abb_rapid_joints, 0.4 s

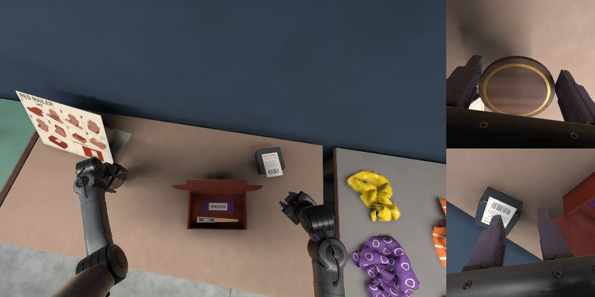R joints -34 -4 7 128 -19 -72 -34, 308 -241 228, 36 4 -93, -67 71 -22, 40. L joints 8 7 31 66 -10 -77 46, 413 479 85, 0 0 -100, -93 36 0, 90. Torso joints 669. Base. Head 0 69. Camera 216 0 996, 36 0 -93, 0 -100 0
T_ROB_R: MoveAbsJ [-34.2,-4.1,6.9,127.6,-18.9,-71.7,-34.2], vmax, fine, tool0;
T_ROB_R: g_MoveTo 40.1;
T_ROB_L: MoveAbsJ [8.3,7.4,31.0,66.2,-9.5,-76.8,46.5], vmax, fine, tool0;
T_ROB_L: g_MoveTo 89.7;
Set_torso [668.9];
Set_base [0.0,0.0,0.0];
Set_head [0.0,68.8];

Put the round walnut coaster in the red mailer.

T_ROB_R: MoveAbsJ [-34.1,-4.0,6.7,127.6,-18.7,-71.8,-34.2], vmax, fine, tool0;
T_ROB_L: MoveAbsJ [-1.4,1.6,26.3,81.6,-13.6,-80.4,42.9], vmax, fine, tool0;
T_ROB_L: g_MoveTo 84.1;
